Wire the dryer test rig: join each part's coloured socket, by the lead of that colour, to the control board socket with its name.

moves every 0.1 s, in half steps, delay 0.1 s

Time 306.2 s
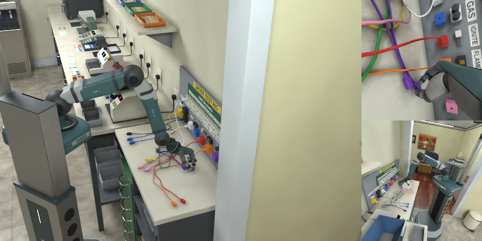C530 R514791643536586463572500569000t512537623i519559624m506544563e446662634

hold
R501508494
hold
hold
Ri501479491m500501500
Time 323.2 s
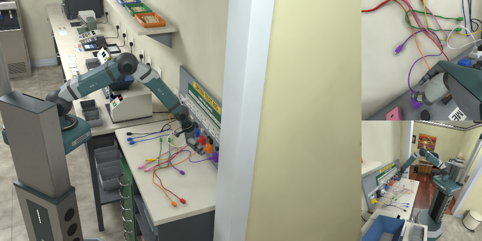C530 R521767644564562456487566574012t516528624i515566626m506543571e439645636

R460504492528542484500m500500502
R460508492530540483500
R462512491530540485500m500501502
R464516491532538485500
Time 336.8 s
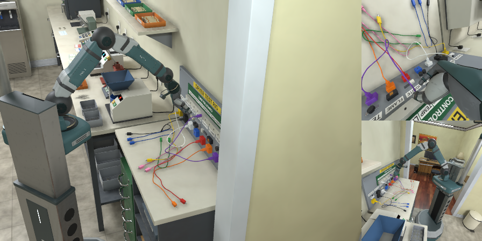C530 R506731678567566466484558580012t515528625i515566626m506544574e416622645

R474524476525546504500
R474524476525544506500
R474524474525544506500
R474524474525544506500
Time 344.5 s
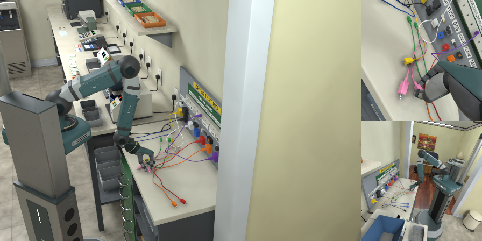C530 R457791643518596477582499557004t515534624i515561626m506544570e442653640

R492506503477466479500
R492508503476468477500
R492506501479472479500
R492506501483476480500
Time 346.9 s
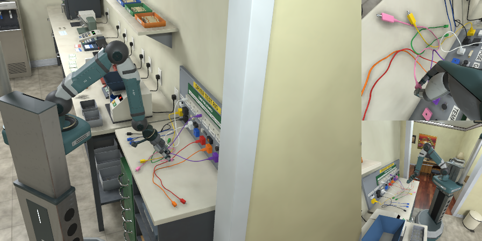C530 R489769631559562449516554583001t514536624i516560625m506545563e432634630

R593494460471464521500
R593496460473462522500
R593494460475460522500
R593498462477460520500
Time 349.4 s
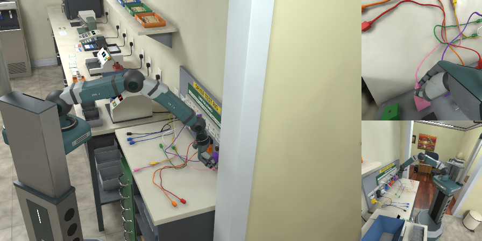C530 R539773622567563461461574554002t515536624i516560626m506545563e448664625

R511500504500500500500
R510500502500502498500
R512498502t501514495i502485495
R513498504502500498500t500516494i502483494
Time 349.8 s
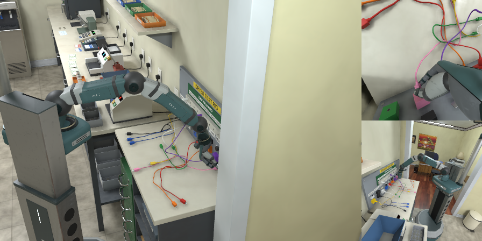C530 R541773622567563461461574555001t516537624i516560626m506545563e448666625

R509500503500500498500t500518493i503480492
Rt499520492i504478491
R506500501t500522491i505475489
Rt500523490i505474488
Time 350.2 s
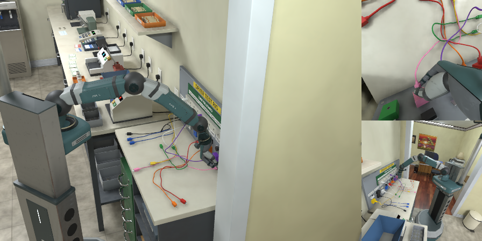C530 R541773622567563461462574555000t517538624i516560626m506545563e448666626

Rt500526488i505472486
R508500501500502498500t500527487i506471485
R512500502t500528487i506470485
R517500504500500498500i506471486
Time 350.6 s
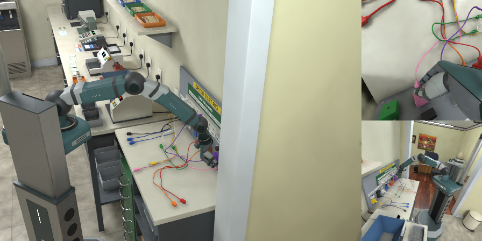C530 R542773622567563461463574555000t517538624i516560625m506545563e449666626

R519498505500498500500
R523496507
R521496505500496500500
Rt498526487i506470485
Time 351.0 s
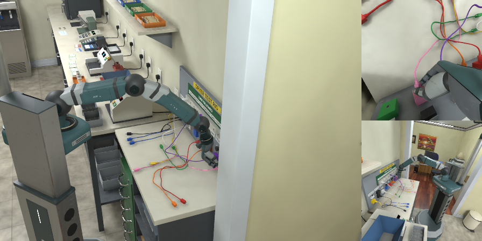C530 R543773623566564461462574555000t518538624i516560625m506545563e449668626

R519498503500498498500t501527487i506470486
hold
R517498504
hold
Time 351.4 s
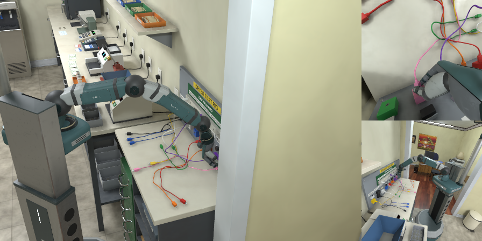C530 R544773623567564461460574554000t521540623i516561625m506545563e449669626

hold
R508500501501502496500
R502500500501504494500
R498502500501504494500
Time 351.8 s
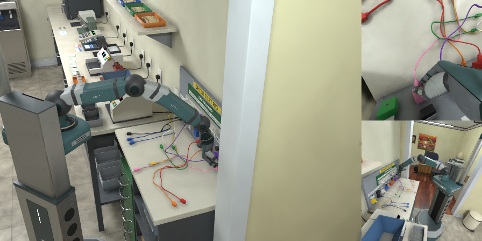C530 R544773623567563461462574555000t521540623i515561626m506545563e449669626

R496502501
R498500500502502498500
R498500500t498520491i504476490
Rt497513495i503483494m500500499
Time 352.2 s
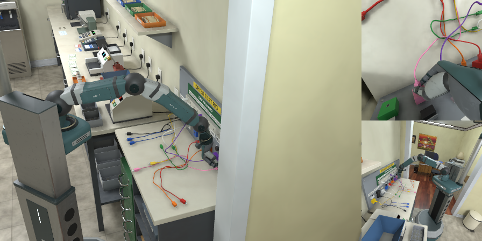C530 R544773623568561460465575556000t520539623i518562626m506545563e449667626

Rt497512496i500483494
Rt498516494i496480492
Rt501520492i501478491
Rt503526488i504473488m500500501
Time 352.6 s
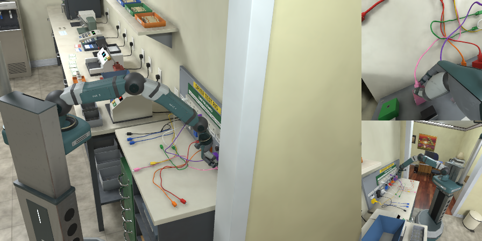C530 R543773623568562460465575556000t517538624i516561626m506545562e449666626

R506498501t504530485i506469485
R510498502500498502500t504531484i507467484
R515496504498496502500
R519494505498496502500i507467483
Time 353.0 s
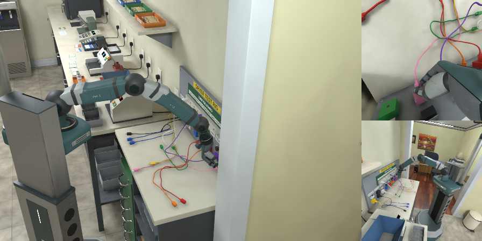C530 R543773623567563461463574555000t520540623i515561626m506545562e449668626

R525494506498496502500
R525494506498496502500t500528485
R523496507
R521500507500498498500t496527486
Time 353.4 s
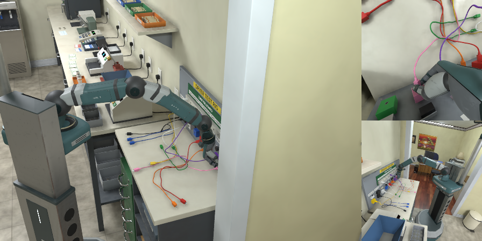C530 R545773623566565462459574554000t525542622i515562626m506545563e450671626

R521498507
R521494507
R521494505
R521496503
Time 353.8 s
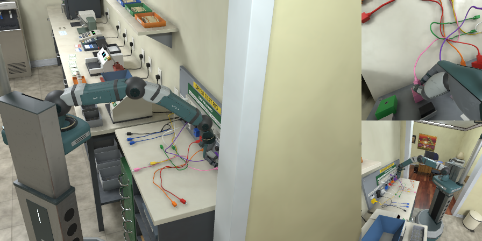C530 R545773623566565462458573553000t525542622i515562626m506545563e450672626

R520498501
hold
R521498503
R521498505
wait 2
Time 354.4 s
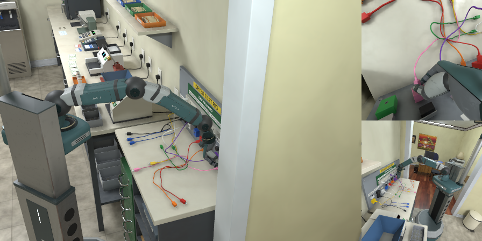C530 R545773623566565462458573553000t525542622i515562626m506545563e450672626

R513500504501504492500
R502500502502508490500
R498502500502506490500
R496502499503504491500
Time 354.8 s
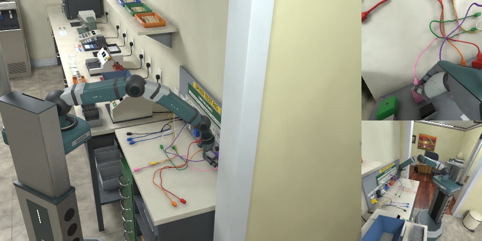C530 R544773623568562461463575555000t524542622i515562626m506545563e449668626

R496500499501504496500
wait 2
Rt498515494i503482494
Rt501500500i500499500
Rt500498500i500502500
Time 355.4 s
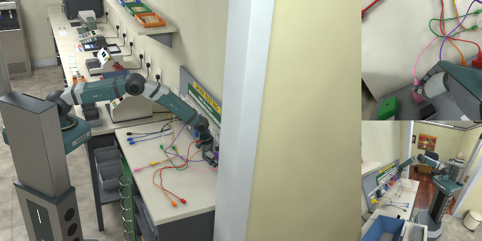C530 R544773623568561460465575556000t523540623i515563626m506545563e449667626

Rt500496500i500504500
Rt498491500i500505499m500500502
Rt495490501m500501504
Rt494492501i500500499m500499504
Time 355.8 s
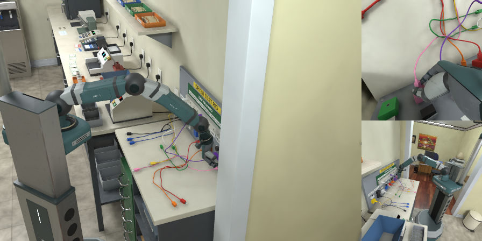C530 R544773623568561460465575557010t521532623i515568625m506545565e449667626

Rt495496501i500498500m500500505
R492494503m500498507
R477486508500498500500t498499500
R462470516502504500500
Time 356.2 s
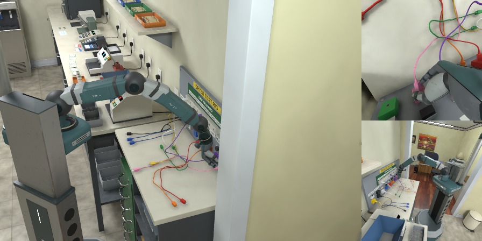C530 R542772624568561460465575556012t516528624i515567625m507543572e448664626

R449452524508514499500m500500502
R446440530512528496500
R452438531518540495500
R458438531522546497500
